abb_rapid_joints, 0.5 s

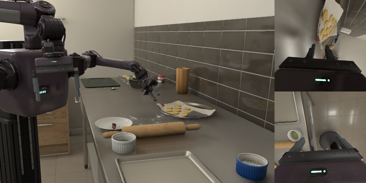R joints 164 39 -125 122 -80 45 -155, 385 -187 220, 15 -7 -99, -70 -71 -6, 110. L joints 88 119 -97 88 -42 52 147, 369 589 55, 74 -47 -48, 50 -11 86, 34. Torso joints 654. Camera 996 -765 414, -48 85 -22, 87 49 1
T_ROB_R: MoveAbsJ [163.9,38.9,-124.8,122.3,-79.6,44.7,-154.6], vmax, fine, tool0;
T_ROB_R: g_MoveTo 110.0;
T_ROB_L: MoveAbsJ [88.3,119.3,-96.7,88.5,-41.8,52.1,147.2], vmax, fine, tool0;
T_ROB_L: g_MoveTo 33.8;
Set_torso [654.2];

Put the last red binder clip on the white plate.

T_ROB_L: MoveAbsJ [88.6,118.9,-97.5,88.2,-41.5,51.8,147.5], vmax, fine, tool0;
